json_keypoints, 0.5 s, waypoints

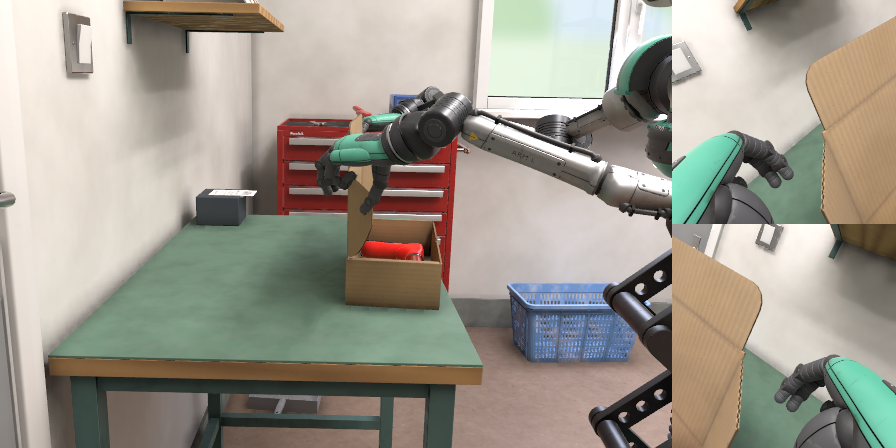R 654 -221 975, 25 39 -88, 84 37 40, 47, tips 15 16 124, 24 78 126, 6 78 125, -10 40 66, -21 39 59. L 650 224 977, 26 -40 -88, -85 34 -40, 47, tips 15 -16 124, 23 -78 126, 6 -78 125, -10 -41 66, -22 -39 60. Base. Camera 565 1176 1152, 11 -97 -22, -99 -11 2
{"right": {"points": [623.4, -267.8, 1081.5, 625.3, -233.0, 961.8, 682.0, -208.4, 988.9], "thumb": [14.9, 15.8, 124.4], "index": [23.6, 78.3, 125.5], "middle": [6.5, 78.1, 125.3], "ring": [-10.0, 40.1, 66.3], "little": [-20.9, 39.5, 59.1]}, "left": {"points": [619.1, 272.0, 1083.0, 621.5, 235.6, 963.8, 678.6, 212.6, 991.0], "thumb": [15.1, -15.5, 124.4], "index": [23.3, -77.6, 125.8], "middle": [6.2, -78.1, 125.3], "ring": [-9.7, -40.7, 66.0], "little": [-21.6, -39.1, 59.6]}, "base": [0.0, 0.0, 0.000]}

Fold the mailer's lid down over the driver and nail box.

{"right": {"points": [624.3, -224.6, 1081.2, 626.4, -189.6, 961.6, 682.9, -165.2, 988.6], "thumb": [14.8, 15.5, 124.4], "index": [23.6, 77.9, 125.6], "middle": [6.4, 77.6, 125.5], "ring": [-10.1, 40.2, 66.7], "little": [-21.4, 39.5, 58.8]}, "left": {"points": [615.9, 231.1, 1081.5, 618.0, 194.8, 962.2, 675.8, 171.6, 989.7], "thumb": [15.2, -14.6, 124.8], "index": [23.3, -77.8, 125.8], "middle": [6.1, -77.6, 125.5], "ring": [-9.7, -40.9, 66.2], "little": [-21.4, -39.1, 59.6]}, "base": [-0.1, 0.2, 0.000]}
